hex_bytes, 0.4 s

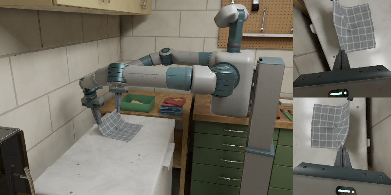R -192 581 1539, -4 96 -28, -92 8 39, 2. L -282 581 1335, 16 97 17, 91 -8 -41, 2. Base. Camera 665, 0 30 95, 100 -1 0

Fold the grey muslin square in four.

81868A7636C48037C5FFF8309AF7759367FC820FFF800800800
